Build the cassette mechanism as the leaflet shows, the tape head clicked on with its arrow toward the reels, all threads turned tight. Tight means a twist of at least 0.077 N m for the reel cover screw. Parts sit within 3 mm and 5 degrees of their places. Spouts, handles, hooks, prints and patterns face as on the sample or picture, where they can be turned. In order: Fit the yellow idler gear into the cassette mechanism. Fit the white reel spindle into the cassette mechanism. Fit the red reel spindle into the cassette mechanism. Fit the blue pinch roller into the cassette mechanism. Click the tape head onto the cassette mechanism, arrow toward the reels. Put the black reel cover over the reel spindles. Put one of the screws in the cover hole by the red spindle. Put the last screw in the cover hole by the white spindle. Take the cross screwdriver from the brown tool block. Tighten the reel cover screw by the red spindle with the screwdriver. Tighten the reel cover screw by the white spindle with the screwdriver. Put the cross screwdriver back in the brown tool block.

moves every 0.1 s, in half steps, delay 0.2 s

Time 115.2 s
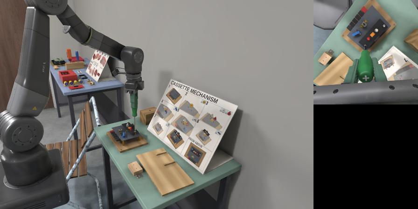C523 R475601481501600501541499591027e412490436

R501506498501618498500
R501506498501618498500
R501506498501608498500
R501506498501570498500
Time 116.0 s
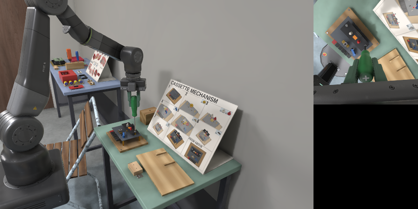C523 R474601481501600499600498490027e412490436

R500462500500486500500
R496448505501450498500
R492450510501414498500
R490462513500394500500
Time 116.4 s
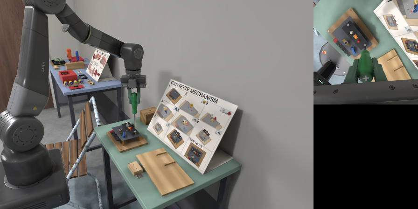C523 R474595482502600500600498507027e410489434

R489476513499388502500
R490486515500386500500
R490490513500388500500
R490494513500388500500
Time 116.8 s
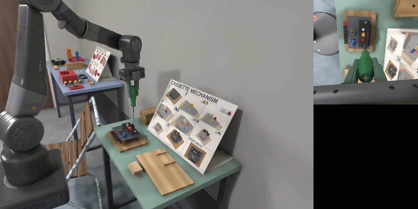C523 R472589485502600501563498578027e407488432

R490498513500386500500
R489500513500386500500
R489500513500388500500
R489502513500388500500
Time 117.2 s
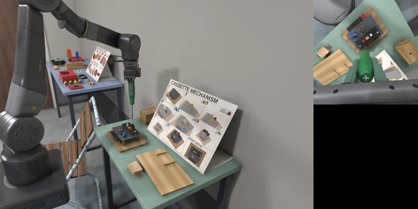C523 R470588488500600502484498599027e407488433

R490504513500386500500
R490506513500386500500
R490506513500388500500
R489506511501388498500
